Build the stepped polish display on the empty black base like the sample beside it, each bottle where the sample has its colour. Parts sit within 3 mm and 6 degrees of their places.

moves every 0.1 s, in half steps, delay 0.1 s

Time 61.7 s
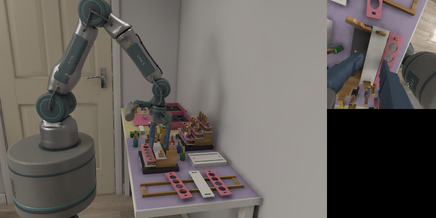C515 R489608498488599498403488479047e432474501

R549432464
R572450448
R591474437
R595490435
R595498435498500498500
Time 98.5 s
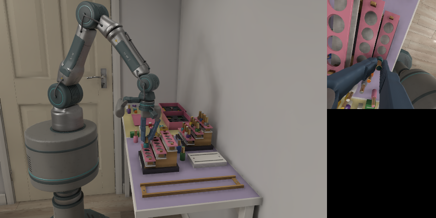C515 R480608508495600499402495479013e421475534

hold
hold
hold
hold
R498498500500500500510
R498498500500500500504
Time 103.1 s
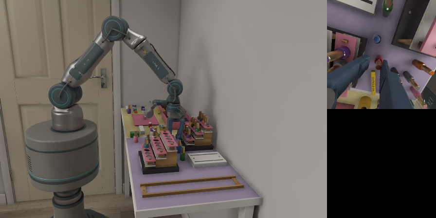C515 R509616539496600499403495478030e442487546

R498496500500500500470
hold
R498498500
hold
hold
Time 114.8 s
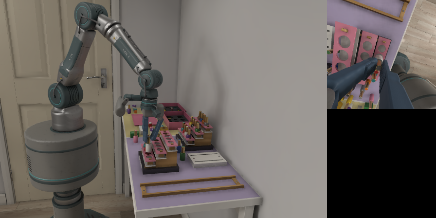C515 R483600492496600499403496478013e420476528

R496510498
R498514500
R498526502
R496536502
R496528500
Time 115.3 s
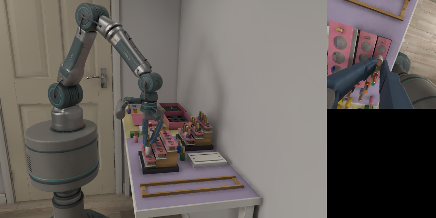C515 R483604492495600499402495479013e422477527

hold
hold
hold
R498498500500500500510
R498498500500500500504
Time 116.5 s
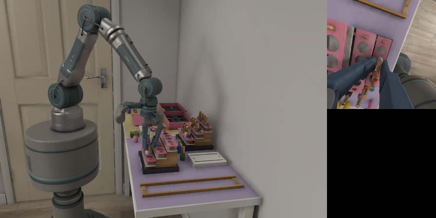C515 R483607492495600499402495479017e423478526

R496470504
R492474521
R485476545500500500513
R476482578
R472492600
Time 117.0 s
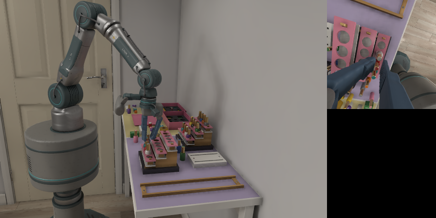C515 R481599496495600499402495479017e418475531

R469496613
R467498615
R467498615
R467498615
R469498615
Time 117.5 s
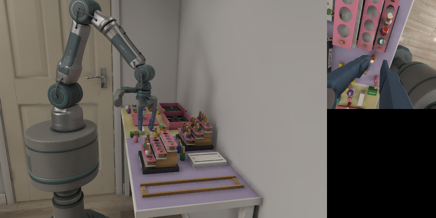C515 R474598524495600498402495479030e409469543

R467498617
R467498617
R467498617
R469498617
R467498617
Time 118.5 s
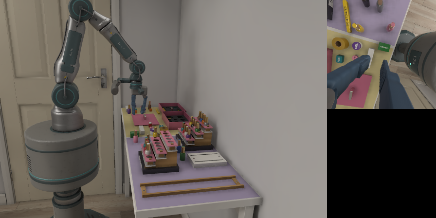C515 R459598583496600498402495479030e399466560

R469498617504500500500
R467498617
R467498617
R469498617
R469498617
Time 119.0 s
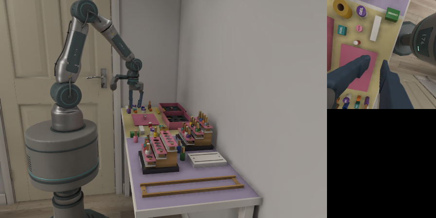C515 R451598612496600498402496479030e400468570

R469498617
R469498617
R469498617
R469498617
R469498615
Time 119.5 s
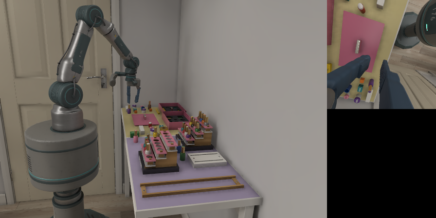C515 R443598642496600498402496479030e402473584

R469500615
R470508609
R474518600
R480530576
R488538551
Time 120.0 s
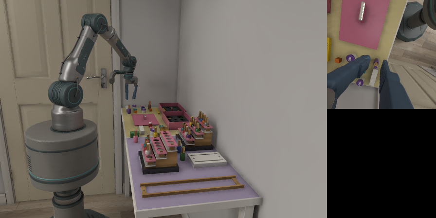C515 R436600670496600498402496479030e403481601

R494536525
R499524508
R498510498
R500502498
hold
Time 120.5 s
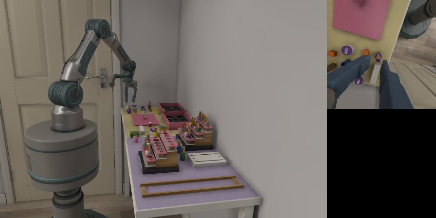C515 R434608677496600499402496479030e404486609

hold
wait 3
R500496496
R502496494
hold
hold
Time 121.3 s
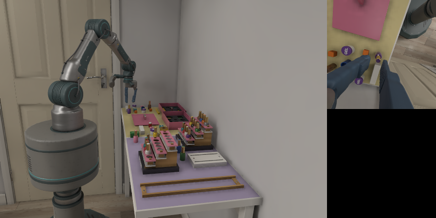C515 R435608677496600499402496479030e404486608

hold
R500512494500498500500
R501526492
R503534492
R506530496
R504522498
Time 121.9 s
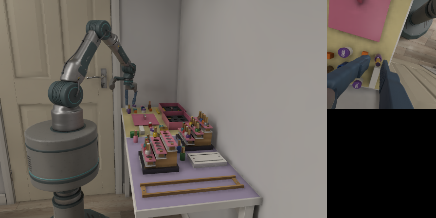C515 R435613676496600499402496478030e405488610

R504512500
hold
R502498498
R500498498502500500470
hold
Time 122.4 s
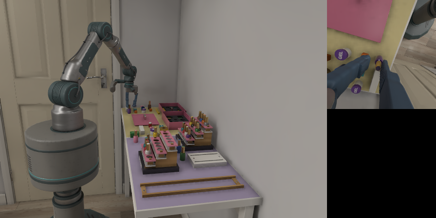C515 R436616676496600499402496478030e407489612

hold
R500496496
hold
hold
hold
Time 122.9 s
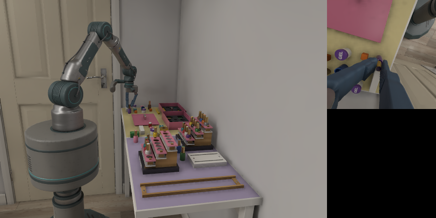C515 R436616676496600500402496478012e407489611

hold
R500472496
R501446490
R506420471
R512412449
R519418428
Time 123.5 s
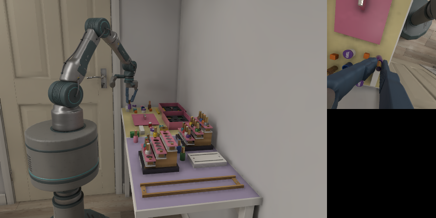C515 R437605673496600500402496478012e405485606

R523432412
R526450400
R526460394
R528470390
R528476390
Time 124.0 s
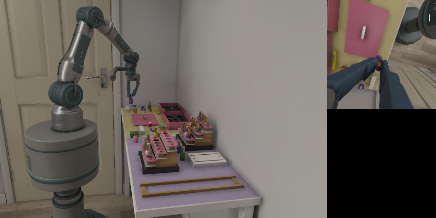C515 R443591649496600501402496478012e401473586

R529482387
R529488387
R529492385
R529496385
R529496387
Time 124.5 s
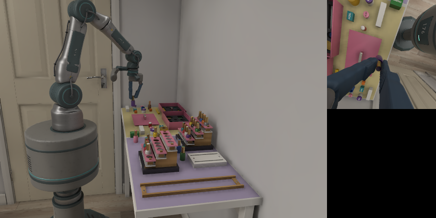C515 R450588621495600501403496478012e396467570

R529498387
R529498387
R529500385
R529500387496500498500
R529500387
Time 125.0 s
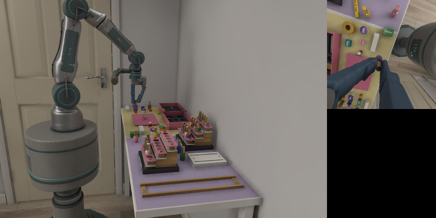C515 R458587589495600501403496478012e392465558

R529498387
R529498387
R527500388
R529500387
R529500385
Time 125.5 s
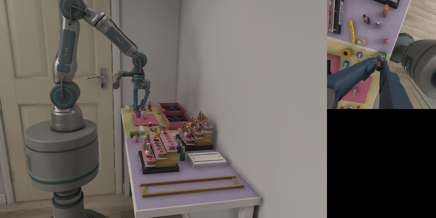C515 R465588564495600500403496478012e393465554

R529498387
R529498387
R529498387
R529498387
R527500388
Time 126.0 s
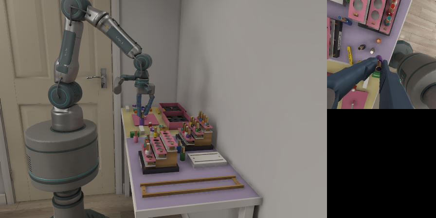C515 R472587535496600500403496478012e399466548

R527500388
R529500387
R529498387
R529498387
R528498390
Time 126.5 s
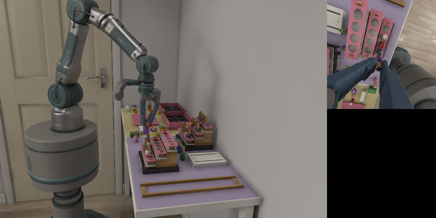C515 R479588507496600500403496478012e408469539

R528502394
R521516412
R517532435
R509546463
R503550486
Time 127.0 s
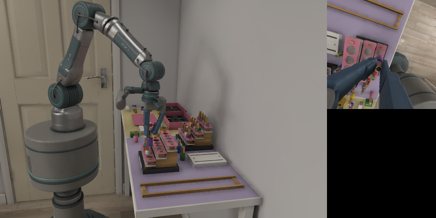C515 R485594484496600500402496478012e420477526

R500542500
R498526502
R498510500
hold
hold
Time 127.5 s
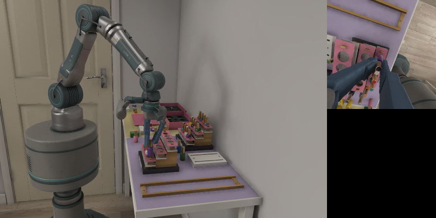C515 R486600484496600499402496478012e423479524

hold
hold
hold
R496498504
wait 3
R496500498
R494504498
R494508498
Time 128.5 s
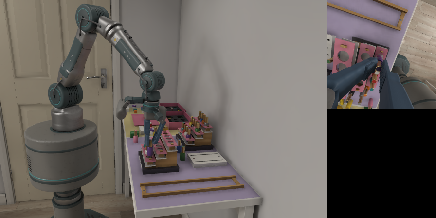C515 R485601484496600499402496478012e423479524

R496514498
R496526500
R498536500
R498526500
hold
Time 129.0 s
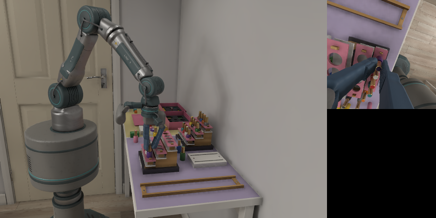C515 R485606484496600499402496478012e425480522

hold
hold
R498498500500498502510
R498498500500498502505
R498498500500500500500
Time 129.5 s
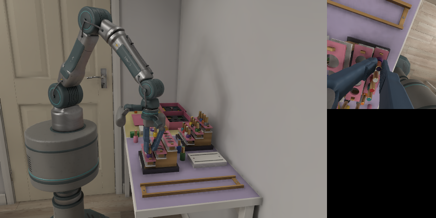C515 R485608484496600499403496478012e426481522

hold
R498498502
hold
hold
hold
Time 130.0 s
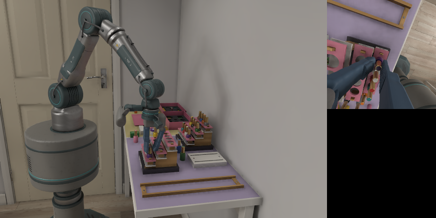C515 R485608484495600499403495478017e426481522

R496480500
R496466498
R496462498
R496470502
R499466510
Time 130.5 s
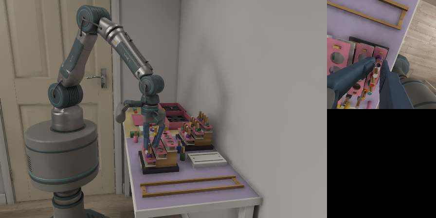C515 R485603484496600499403496478017e423479523

R498458522500500500512
R498458552
R498468584
R500484604
R500494610
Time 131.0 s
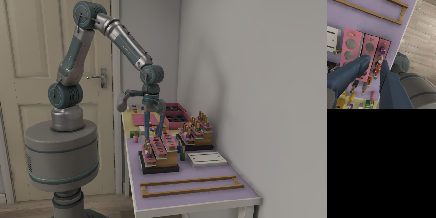C515 R485595494496600499403495478029e418475530

R499498612
R499498612
R499498612
R501498612
R501502612
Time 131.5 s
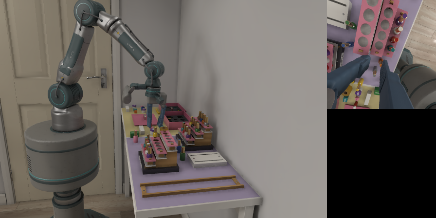C515 R485594522495600498403495478029e415471542

R501506612
R499510612
R498516610
R500526602
R501536588
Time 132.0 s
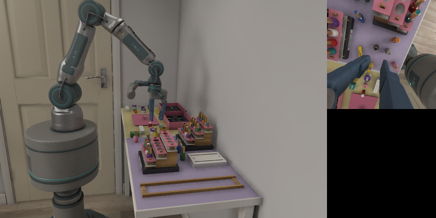C515 R486597553495600498403495478029e416472553

R499542564
R499544542
R498536520
R497522508
R498508502
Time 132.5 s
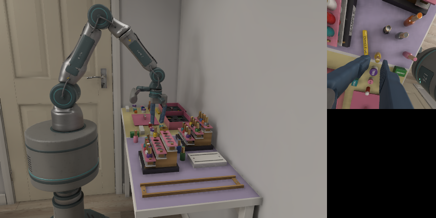C515 R486606566495600499403495478029e422475557

R498502500
hold
R498498500
hold
hold
R498512500
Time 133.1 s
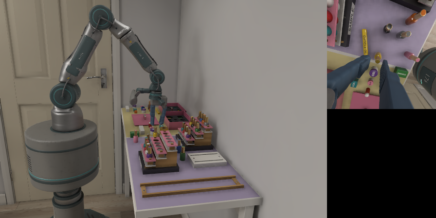C515 R486608566495600499403495478029e423475558

R498526500500502498500
R500534500
R500530500
R502522500
R502512500
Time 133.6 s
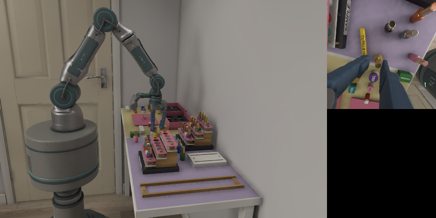C515 R487615566496600499402496479029e429478558

hold
R498498502
R498498502500500500471
R498498500
hold
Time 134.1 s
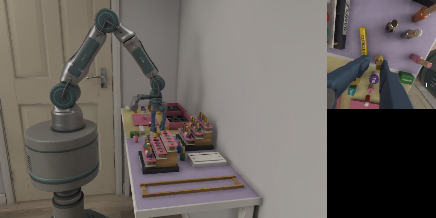C515 R487616566496600499402496479026e429478558

hold
hold
hold
R498490500
R498480500
R498460498
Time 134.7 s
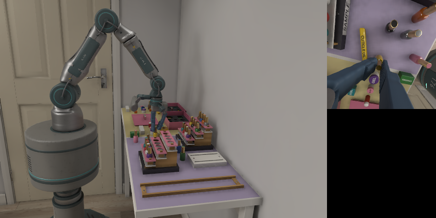C515 R487615566496600499402496479012e428478558

R498442494
R497418484
R498404470
R500404450
R501416432
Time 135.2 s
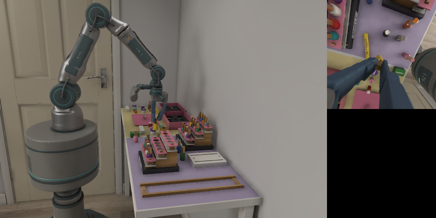C515 R487600563496600499402496479012e418473555

R504432415
R503446404
R504464395
R504476391
R504488389
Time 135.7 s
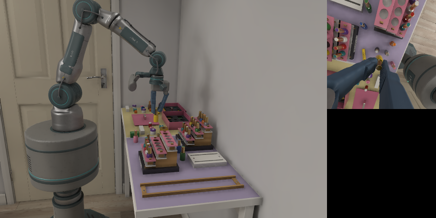C515 R489584541496600500402496479012e410469548

R504496391
R502510400
R503524413
R502538442
R500542468
